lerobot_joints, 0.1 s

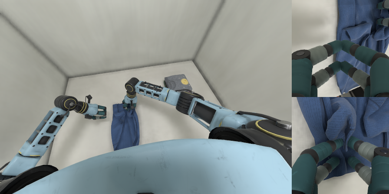R joints 43 5 -68 66 57 -78 -38, 426 48 824, -15 23 -96, 3 97 23, 0, tips 18 -1 131, 19 15 131, -19 20 131, -19 -9 131. L joints 0 45 -17 114 -116 83 -61, 375 206 891, 0 -41 -91, 1 -91 41, 0, tips 19 6 127, 19 -4 126, -19 -4 127, -19 6 126. Torso joints 797. Base. Camera 118 -12 1480, 49 -10 -87, -19 -98 0
{"right_j1.pos": 43.4, "right_j2.pos": 5.4, "right_j3.pos": -67.9, "right_j4.pos": 66.0, "right_j5.pos": 57.1, "right_j6.pos": -77.8, "right_j7.pos": -37.7, "right_grip.pos": 0, "right_thumb_x.pos": 18.2, "right_thumb_y.pos": -1.5, "right_thumb_z.pos": 131.4, "right_index_x.pos": 18.6, "right_index_y.pos": 14.6, "right_index_z.pos": 131.1, "right_middle_x.pos": -18.6, "right_middle_y.pos": 19.8, "right_middle_z.pos": 131.4, "right_ring_x.pos": -18.6, "right_ring_y.pos": -9.4, "right_ring_z.pos": 130.7, "left_j1.pos": -0.3, "left_j2.pos": 45.1, "left_j3.pos": -17.0, "left_j4.pos": 114.0, "left_j5.pos": -116.3, "left_j6.pos": 83.5, "left_j7.pos": -61.3, "left_grip.pos": 0, "left_thumb_x.pos": 18.7, "left_thumb_y.pos": 6.5, "left_thumb_z.pos": 127.4, "left_index_x.pos": 18.6, "left_index_y.pos": -3.8, "left_index_z.pos": 126.2, "left_middle_x.pos": -18.6, "left_middle_y.pos": -4.1, "left_middle_z.pos": 126.5, "left_ring_x.pos": -18.6, "left_ring_y.pos": 6.3, "left_ring_z.pos": 126.4, "t1.pos": 796.8, "forward.pos": 0.0, "left.pos": 0.0, "turn_left.pos": 0.0}

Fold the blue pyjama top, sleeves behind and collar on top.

{"right_j1.pos": 43.7, "right_j2.pos": 6.3, "right_j3.pos": -68.2, "right_j4.pos": 69.6, "right_j5.pos": 55.9, "right_j6.pos": -78.8, "right_j7.pos": -35.3, "right_grip.pos": 0, "right_thumb_x.pos": 18.3, "right_thumb_y.pos": 28.5, "right_thumb_z.pos": 109.3, "right_index_x.pos": 18.6, "right_index_y.pos": -31.1, "right_index_z.pos": 95.2, "right_middle_x.pos": -18.6, "right_middle_y.pos": 19.9, "right_middle_z.pos": 131.3, "right_ring_x.pos": -18.6, "right_ring_y.pos": -9.7, "right_ring_z.pos": 130.9, "left_j1.pos": -0.3, "left_j2.pos": 45.1, "left_j3.pos": -17.0, "left_j4.pos": 114.1, "left_j5.pos": -116.3, "left_j6.pos": 83.5, "left_j7.pos": -61.2, "left_grip.pos": 0, "left_thumb_x.pos": 18.7, "left_thumb_y.pos": -13.5, "left_thumb_z.pos": 114.5, "left_index_x.pos": 18.6, "left_index_y.pos": 25.2, "left_index_z.pos": 103.2, "left_middle_x.pos": -18.6, "left_middle_y.pos": 24.9, "left_middle_z.pos": 103.5, "left_ring_x.pos": -18.6, "left_ring_y.pos": -22.7, "left_ring_z.pos": 104.4, "t1.pos": 796.8, "forward.pos": 0.0, "left.pos": 0.0, "turn_left.pos": 0.0}
